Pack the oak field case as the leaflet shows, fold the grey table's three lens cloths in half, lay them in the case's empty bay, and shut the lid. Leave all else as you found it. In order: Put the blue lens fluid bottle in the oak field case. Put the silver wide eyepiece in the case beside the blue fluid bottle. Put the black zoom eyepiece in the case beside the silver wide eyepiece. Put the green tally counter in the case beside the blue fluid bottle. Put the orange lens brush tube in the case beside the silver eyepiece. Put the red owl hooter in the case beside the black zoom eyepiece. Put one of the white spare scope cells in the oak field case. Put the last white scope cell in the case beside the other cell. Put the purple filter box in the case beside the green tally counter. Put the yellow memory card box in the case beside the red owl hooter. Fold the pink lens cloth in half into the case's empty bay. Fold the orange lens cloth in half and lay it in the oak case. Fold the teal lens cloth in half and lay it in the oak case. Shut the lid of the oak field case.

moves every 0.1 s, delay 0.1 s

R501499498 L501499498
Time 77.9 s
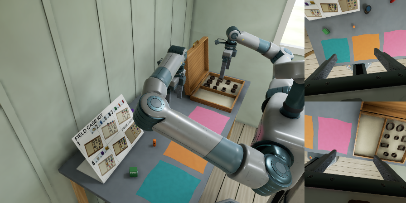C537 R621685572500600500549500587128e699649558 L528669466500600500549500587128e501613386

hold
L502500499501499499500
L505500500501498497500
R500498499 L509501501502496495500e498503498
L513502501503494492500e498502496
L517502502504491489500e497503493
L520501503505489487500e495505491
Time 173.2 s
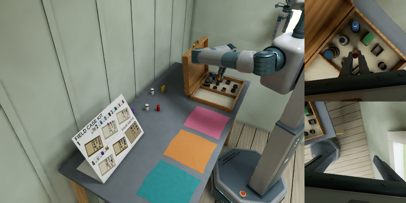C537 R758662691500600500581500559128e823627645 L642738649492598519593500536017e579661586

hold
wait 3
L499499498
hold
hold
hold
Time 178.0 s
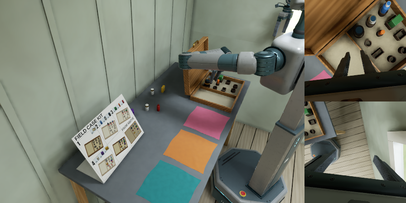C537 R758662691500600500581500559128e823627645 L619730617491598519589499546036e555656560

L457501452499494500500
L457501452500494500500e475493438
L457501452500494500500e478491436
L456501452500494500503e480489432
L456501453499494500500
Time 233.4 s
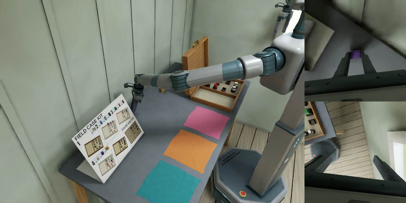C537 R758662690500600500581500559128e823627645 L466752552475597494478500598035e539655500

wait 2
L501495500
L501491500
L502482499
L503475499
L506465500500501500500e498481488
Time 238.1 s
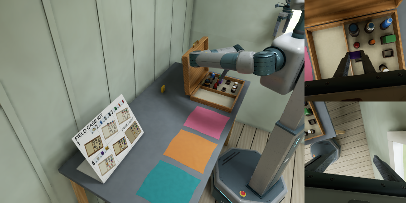C537 R758662691500600500581500559128e822627645 L640730628477596514554501584035e578662584

L544500543501498499500
L540500540
L537501536501498499500
L530506531
L525511525
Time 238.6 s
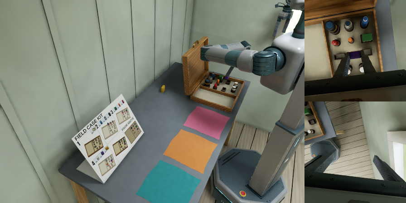C537 R758662691500600500581500559128e822627645 L657731646477597513551501586035e597661598

L517515518
L511516512
L506514507
L503510504e509502503
Le505500502
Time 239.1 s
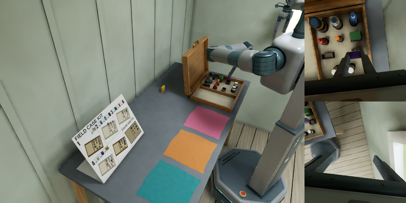C537 R758662691500600500581500559128e822626645 L665737654478597513551500586035e608664601

hold
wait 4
L499499498
hold
hold
hold
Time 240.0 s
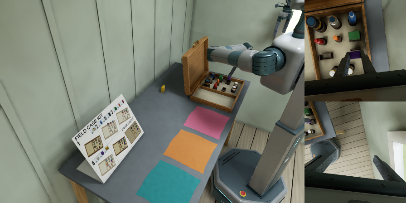C537 R758662691500600500581500559128e822626645 L665738655478597514551500586035e608664601

L500500499
L499502499500499501500
L499505499
L499508499
L499510500
L500511499
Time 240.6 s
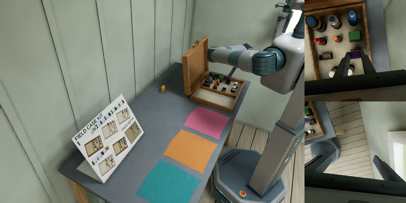C537 R758662691500600500581500559128e822626645 L665740655477596513550500587035e609665601

L500511499500500499500
L500511499
L499511499
L499511499
L500511499
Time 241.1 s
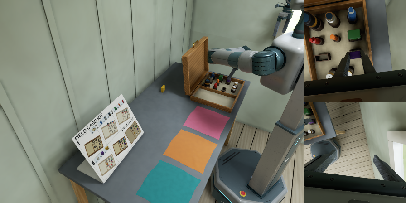C537 R758662691500600500581500559128e822626645 L665745655477597513550500587035e609668600

L500510499
L500508498
L500506498
hold
hold
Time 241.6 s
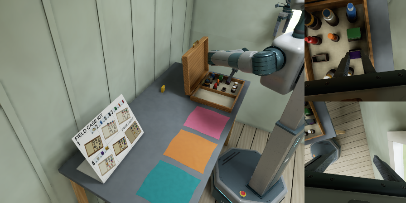C537 R758662691500600500581500559128e822626645 L665749655477597513550500587035e610670599

hold
hold
L500499499500500500511
hold
hold
hold
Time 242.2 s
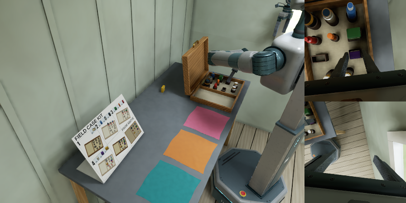C537 R758662691500600500581500559128e822626645 L665750655477597513550500587046e610671599

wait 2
L499495498
L499490498
L500481498e499489504
L500474497e497484505
L498464494
L494459488500501500500
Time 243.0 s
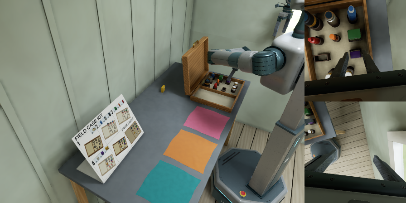C537 R758662691500600500581500559128e822626645 L665745655477597513550500587046e609668600

L482463477500502500500
L470472466500504500500
L459483458500505500500e450490478
L455490454499505500500e447491473
L453495452499505500500
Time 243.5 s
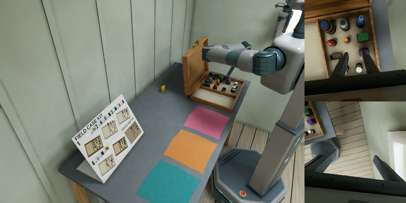C537 R758662691500600500581500559128e822626645 L657732646478596515553499585046e596661597

L453496451498506500500
L453497451499506500500
L453497451499506500500
L453498451499506500500e451494454
L452498452499506500500e453492451
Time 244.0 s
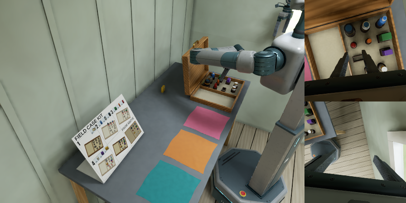C537 R758662691500600500581500559128e823627645 L638730627480597516560499580046e574660581

L452498452498506500500e454489448
L453499453499507500497e456489444
L452499453499507500500
L452499453499507500500
L452499453499507500500
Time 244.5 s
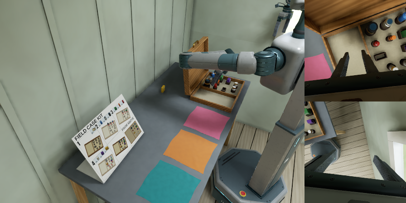C537 R758663691500600500581500559128e823627645 L618730608482597517568500574043e554656559

L452500454499508500500e467485426
L451500454500508500500e472484421
L451501454500508500500e477483418
L451500455500508500500e482482415
L449501457499509500500
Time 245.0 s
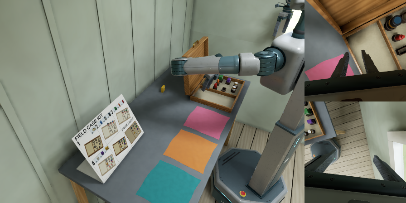C537 R758662691500600500581500559128e823627645 L598730589484597519575500566043e541650527

L447500462500511500500
L444501466500512500500
L441500473500514501500
L438500481500516501500
L436500492500518501500
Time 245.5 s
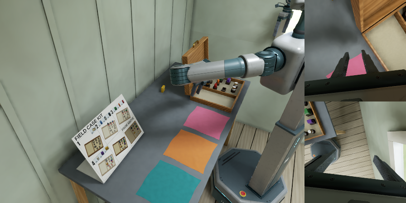C537 R758662690500600500581500559128e823627645 L575731575487597521585500553043e538643493

L436500501500520500500
L437500512500521500500e501488489
L439499520500522501500
L441499526500522501500
L444499531500522501500
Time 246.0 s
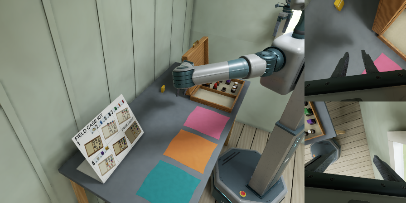C537 R758662690500600500581500559128e822627645 L549731576494597523596500527043e540638481

L447500534500522501500
L450501537501522501500
L457501542501523501500
L464503547501523501500e496505555
L476503554500522501500e498506565
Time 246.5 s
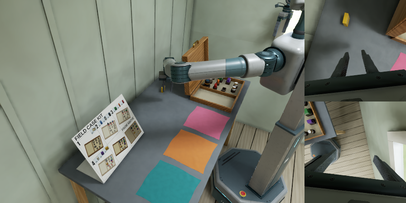C537 R758662690500600500581500559128e822627645 L527732590501597524600500496043e537638494

L485505558500521501500e502508567
L495506558500519501500e505512567
L500508553501516501500e508513560
L504513544501512501500
L505515536501508501500
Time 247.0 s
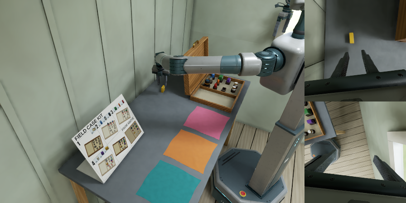C537 R758662691500600500581500559128e823627645 L521734613509597522594499467043e538642520

L505518527
L505516520
L504513513
L503509507
L501504503
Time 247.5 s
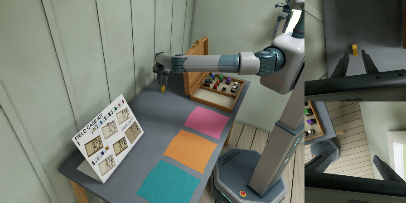C537 R758662691500600500581500559128e823627645 L523741625510597522592500460043e542647533

hold
hold
hold
L500501499
L501504500500500500497
L501507500
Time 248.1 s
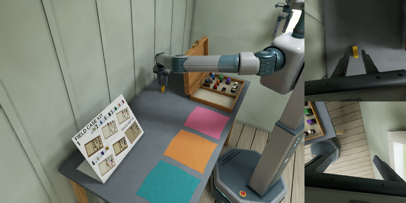C537 R758662691500600500581500559128e823627645 L523742626509597523592500460042e542648534

L501511501500500500497
L501515501
L501517501
L501517501
L501515501500500500500
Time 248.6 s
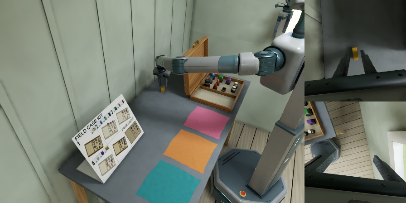C537 R758662691500600500581500559128e823627645 L524748627509597522592500460037e543651536

L501512501
L501508501500500500497
hold
hold
hold
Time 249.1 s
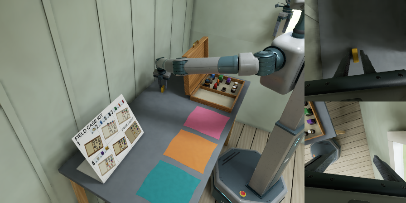C537 R758662691500600500581500559128e823627645 L524752628510597522592500460034e545655539

L500499498500500500496
hold
L500499498500500500496
hold
L500499499500500500496
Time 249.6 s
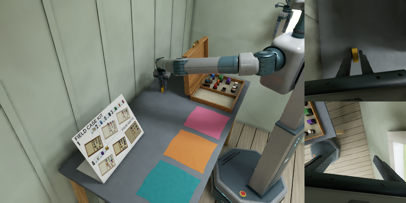C537 R758662691500600500581500559128e823627645 L524752628510597522592500460026e545655539

hold
L500499499500500500496
hold
L500499499500500500496
hold
L500499499500500500496
hold
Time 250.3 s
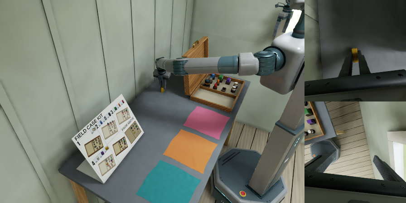C537 R758662691500600500581500559128e823627645 L524752628510597522592500460017e545655539

L500499498501500500505
hold
hold
L500499499500500500500
hold
hold
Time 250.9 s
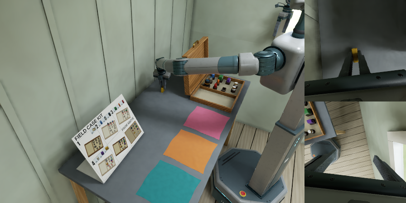C537 R758662691500600500581500559128e823627645 L524752628510597522592500460017e545655538

hold
L500496498
L500491498e499493501
L500482498
L500474497
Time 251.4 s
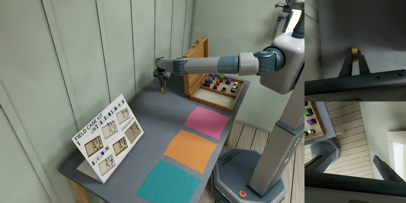C537 R758662691500600500581500559128e823627645 L524751628509597522592500460017e544654538

L500464493
L500459487
L499460473
L500468457500501499500e488478455
L505480444e488482446
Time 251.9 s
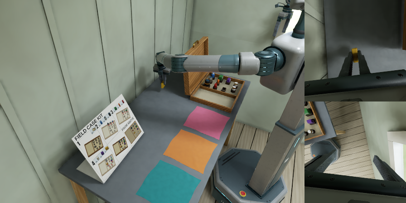C537 R758662691500600500581500559128e823627645 L523738625509597522592501460017e541646532

L512489439
L525496441499501499500
L536497447
L548498456
L555499462500502499500e501496462
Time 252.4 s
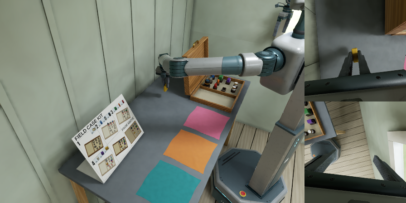C537 R758662690500600500581500559128e823627645 L529733602509597522591500460017e537640507

L559500466e502496468
L559500467e502496473
L560500468500501499500
L560499469
L560498470
